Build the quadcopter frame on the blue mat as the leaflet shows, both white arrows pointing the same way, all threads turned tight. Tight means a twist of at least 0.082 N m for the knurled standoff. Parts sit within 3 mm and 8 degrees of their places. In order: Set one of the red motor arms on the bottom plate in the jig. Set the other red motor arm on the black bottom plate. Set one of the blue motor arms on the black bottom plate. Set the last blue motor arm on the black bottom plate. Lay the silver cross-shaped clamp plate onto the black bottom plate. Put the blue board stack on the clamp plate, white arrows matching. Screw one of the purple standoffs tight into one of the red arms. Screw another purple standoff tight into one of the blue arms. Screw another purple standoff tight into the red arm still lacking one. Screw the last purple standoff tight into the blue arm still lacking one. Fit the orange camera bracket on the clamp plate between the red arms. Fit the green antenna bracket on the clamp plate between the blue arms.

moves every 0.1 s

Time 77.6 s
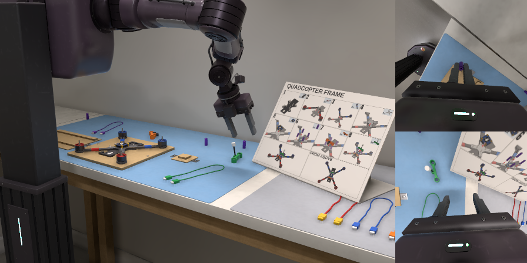C515 R541592578536592515585475454057e519501497 L322600675500600500507500600011e288498618

L559500492500489500500
L563500491500488500500
L564499489500487500500
L564499487500487499500
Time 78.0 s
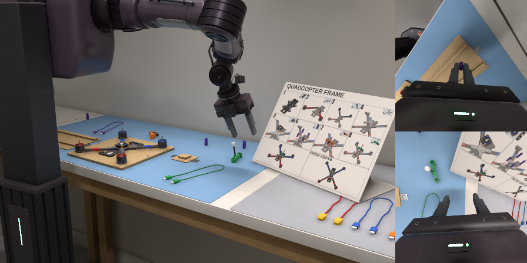C515 R541592578535592515585475454057e519501497 L350600672499600500489500599011e296498634

L563499484500487499500
L561500479500486500500e540501541
L559500473500486500500e543501538
L556499467500487500500e544505533
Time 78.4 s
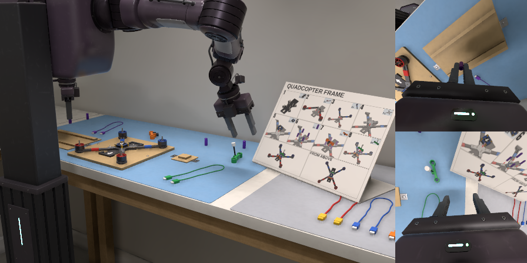C515 R541592578535592515585475454057e519501496 L377600664499600500469499595011e312499652

L552500460500487499500e548507528
L548500457500487499500
L546499454500487500500
L545499453500487500500
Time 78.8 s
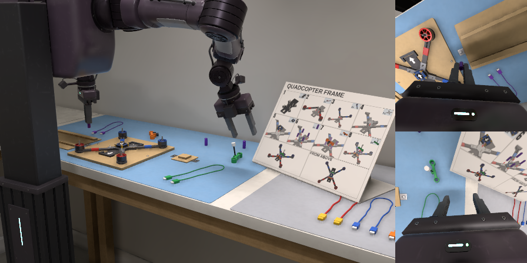C515 R541592578535592515585475454057e519501496 L398600649500600500454500589011e335503663

L544500454500487499500e567504512
L540501458500488499500e566500506
L532503466500490500500e554505500
L524507474500493500500e539512496
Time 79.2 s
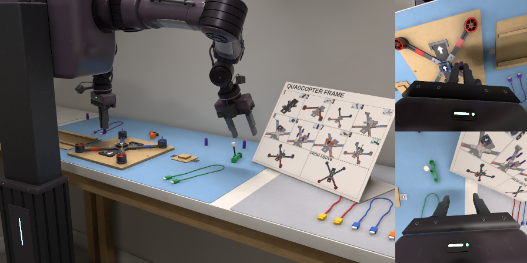C515 R541592578535592515585475454057e519501496 L419601628499600500437499578011e362505667

L513513484500496499500
L505517492500498499500
L501513497
L499507499
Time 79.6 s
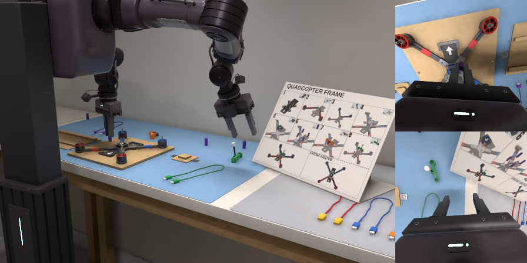C515 R541592578535592515585475454057e519501497 L423607624500600500434500575011e368511665

L499503500500500500500
L499502500
hold
hold
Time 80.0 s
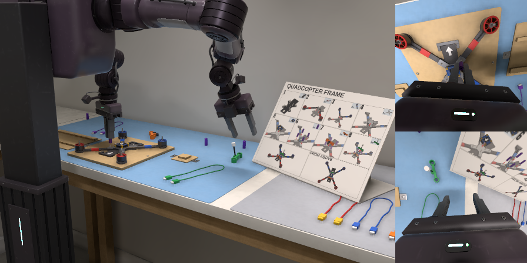C515 R541592578535592515585475454057e519501496 L423608624500600500434500575011e369511665

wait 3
L498500500
hold
L498500500
hold
hold
L498501499
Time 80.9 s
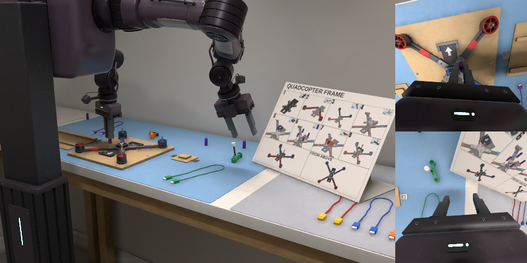C515 R541592578535592515585475454057e519501496 L423608624500600500434500575011e368511665

L497503498
L498505498500499499500
L499506499
L499506500
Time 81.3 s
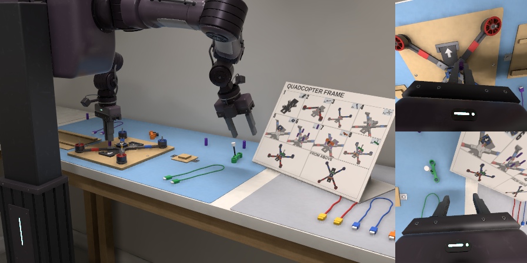C515 R541592578535592515585475454057e519501496 L422611624500600500433500575011e368513665

L499505500
L499503500
L498502499500500500500
hold
hold
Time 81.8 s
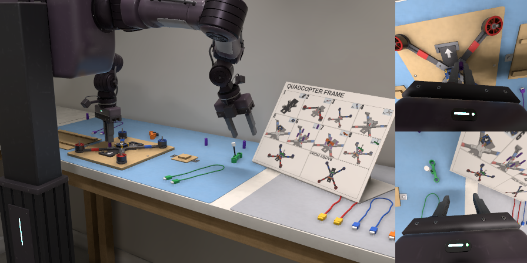C515 R541592578535592515585475454057e519501497 L422611624500600500433500575011e368513665

L498502500500524500500e505493501
L498502500500547500500
L499502500500555501500
L499502500500556501500e513486500
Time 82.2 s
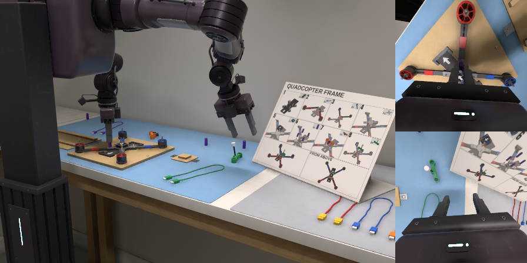C515 R541592578535592515585475454057e519501497 L422611624500600500493500600011e370510666

L499502500500556500500
L499501500500556500500e512483500
L499501500500556500500
L499501500500556500500
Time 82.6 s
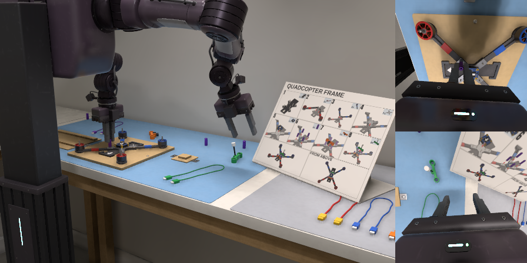C515 R541592578535592515585475454057e519501497 L422612624500600500562500578011e375502666

L499501499500556500500e515484496
L499501499500556501500
L499501500500556501500
Re501500501 L499501500500556500500e506495498
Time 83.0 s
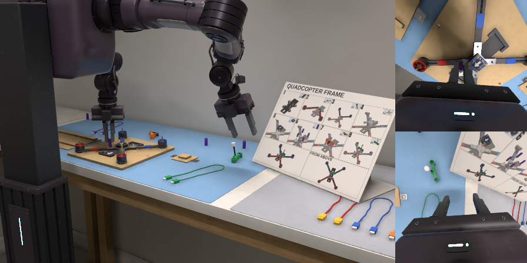C515 R541592578535592515585475454057e519501496 L422612624500600500600500496011e380495665

L499501500500556500500e502500500
L499501500500556500500e502500500
L499501500500556500500e503499500
L499501500500556501500e504499499
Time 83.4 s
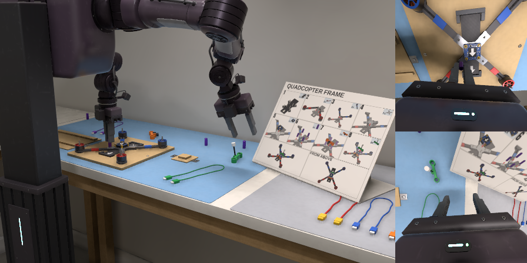C515 R541592578535592515585475454057e519501496 L423612624500600500563500422011e381495664

L499501500500556501500e501503500
L499501500500556500500
L499500500500556500500e501500500
L499500500500556500500e500502501
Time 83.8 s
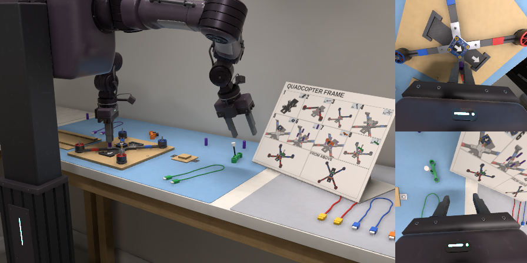C515 R541592578535592515585475454057e519502496 L423612624500600500483500401011e382494664

L499500499499555500500e499502501
L499500499500555500500e503499500
L499500499500555500500e502500500
L499500500500556500500e501500500
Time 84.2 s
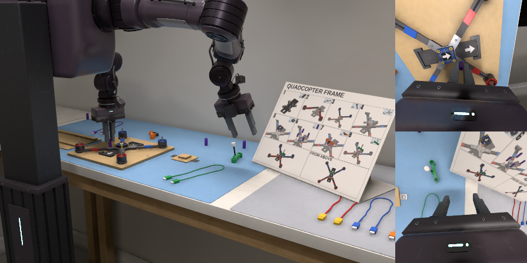C515 R541592578535592515585475454057e519501497 L422612624500600500416500446011e382494664

L499500500500556500500e500499500
L499500499500556500500
L499500499500555500500
L499500500500551501510
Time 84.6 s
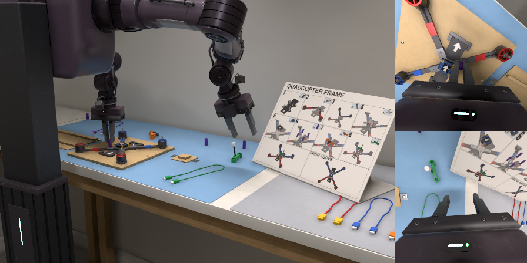C515 R541592578535592515585475454057e519501496 L422612624501600500404501527011e384491663

L499499500500532501509
L499499500500511500500
hold
L498500500500496500500
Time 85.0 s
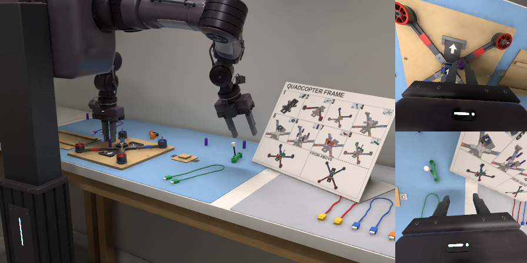C515 R541592578535592515585475454057e519501496 L423612624500600500410500544020e386488662

L498500499500475500500
L499500499500453500500
L499500500500444500500
L498500500501442500500
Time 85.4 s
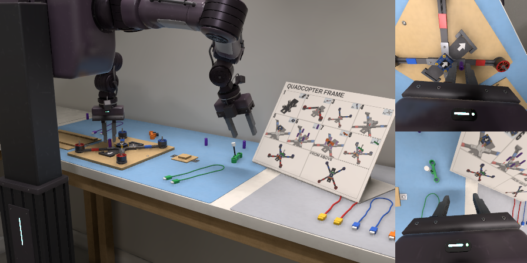C515 R541592578535592515585475454057e519501496 L422612624500600500403500477020e382494664

L498500500501441500500
L499500500501442499500
L499499500500442499500
L499499499500442499500e490514501
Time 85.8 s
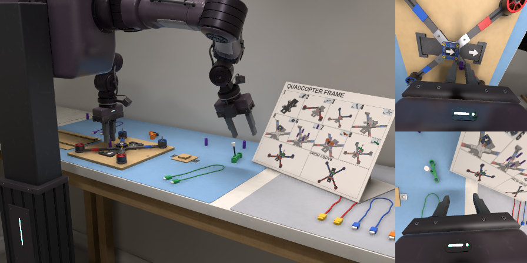C515 R541592578535592515585475454057e519501496 L423612624500600500457500410020e375502666

L499500500501442500500
L498500500500441500500
L498500499500441500500
L498500500501442500500
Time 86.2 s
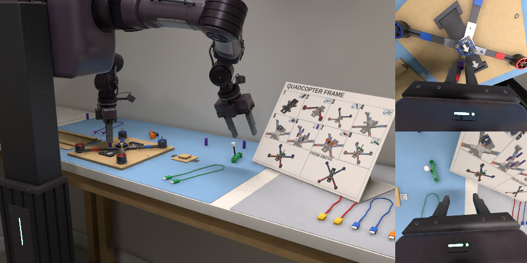C515 R541592578535592515585475454057e519501496 L422612624500600500543500410020e371509665

L499500500501442500500
L499500500500442499500e493512498
L498500499500442499500
L498499499501442500500e495509499
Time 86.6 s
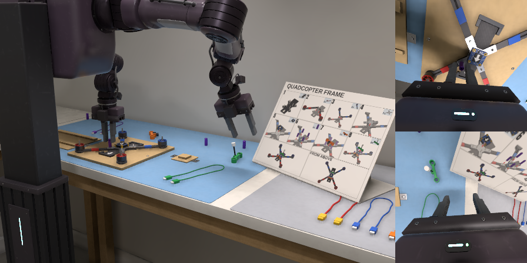C515 R541592578535592515585475454057e519501496 L422612624500600500597500476020e367515665

L498499499501441500500e501502499
L499500499500441500500
L499500499500442500500e502499500
L498500499500442500500
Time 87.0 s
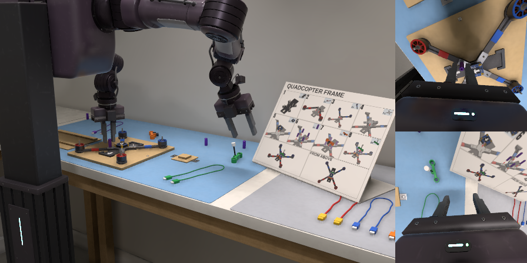C515 R541592578535592515585475454057e519501496 L422612624500600500580500560020e366516664

L499499500501442499500e502498500
L499500499501446500481e502497502
L499499499500466500500
hold
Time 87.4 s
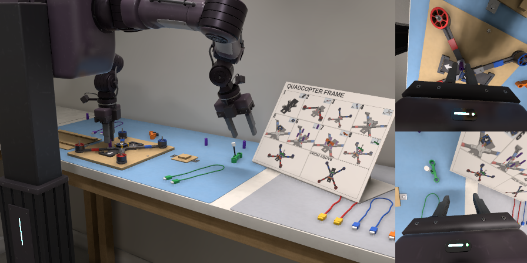C515 R541592578535592515585475454057e519501496 L422612624500600500528500596020e366516664

hold
hold
hold
hold
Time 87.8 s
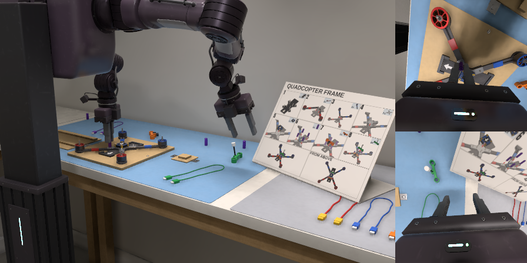C515 R541592578535592515585475454057e519501496 L422612624500600500528500596011e366516664

hold
L499500499500504500500
L499500499500524500500
L499500500500546500500
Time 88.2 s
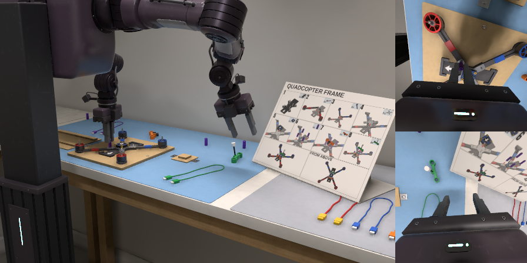C515 R541592578535592515585475454057e519501496 L422612624500600500552500586011e367515665

L499500500500556500500e509485502
L499500499499558500500
L499500499499559500500
L499500499500559500500e511485501
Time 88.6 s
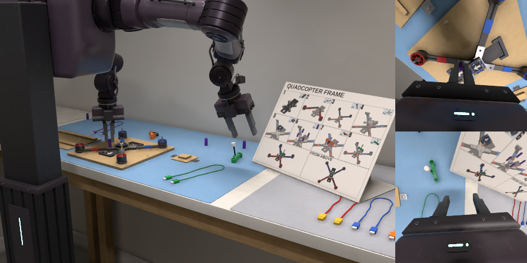C515 R541592578535592515585475454057e519501496 L422612624500600500599500514011e370509665

L499500499500558500500
L499500499500558500500e513483499
L499500499500558500500
L499500499500559501500
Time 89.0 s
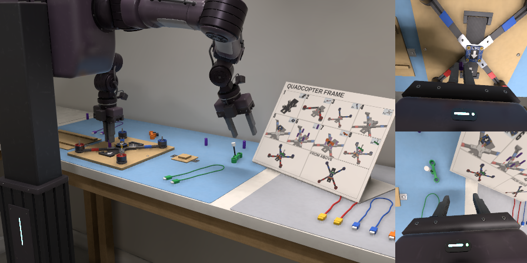C515 R541592578535592515585475454057e519501496 L423612624500600500574500432011e376502666

L499499500500559501500
L499499500500558500500e514481497
L499499500500558500500e512485497
L499499499500558500500e506492498
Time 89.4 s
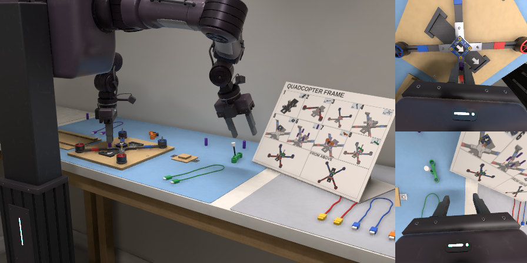C515 R541592578535592515585475454057e519501496 L423612624500600500493500400011e381495664

L498499499500558500500e502499500
L499499500500558501500e503498499
L499499500500558501500e500501500
L499500500500558500500e501500500
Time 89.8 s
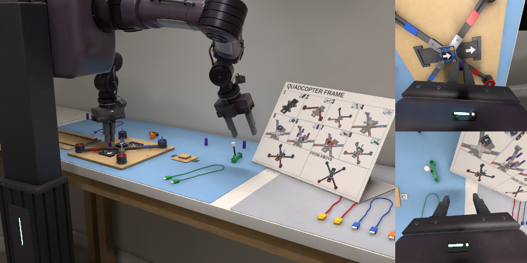C515 R541592578535592515585475454057e519501496 L423612623500600500419500442011e382494664

L499500500499558500500e501499500
L499499500500559500500
L499500500500559500500
L499499500500555500500
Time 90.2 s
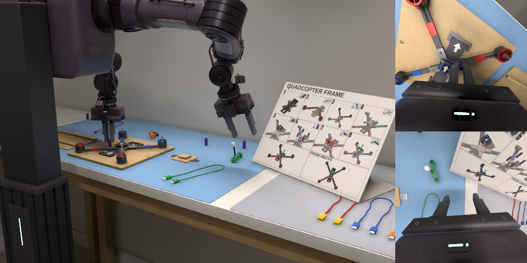C515 R541592578535592515585475454057e519501496 L422612623500600500403500526011e384491663

L500499500500534500500
hold
hold
hold
L500500500500500499510
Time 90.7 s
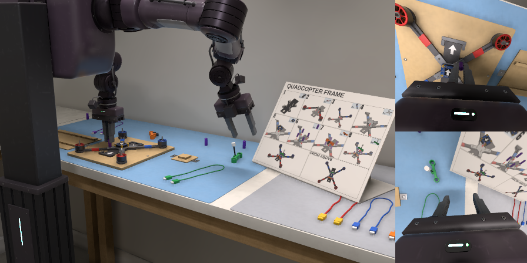C515 R541592578535592515585475454057e519501496 L422612623500600499411500545011e387488662

L500500500500500499509
L500499500501499500500
hold
hold
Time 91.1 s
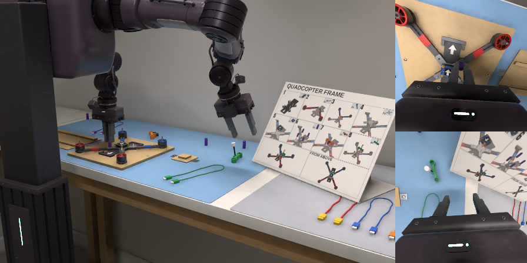C515 R541592578535592515585475454057e519501496 L422612623500600500411500545011e387488662

hold
hold
hold
hold
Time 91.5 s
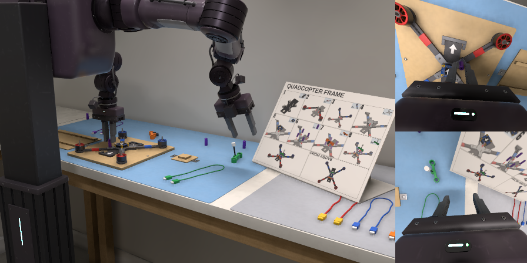C515 R541592578535592515585475454057e519501496 L423612624500600500411500545020e387488662

hold
L498500499500487500500
L498500500500463499500
L498500500500447499500
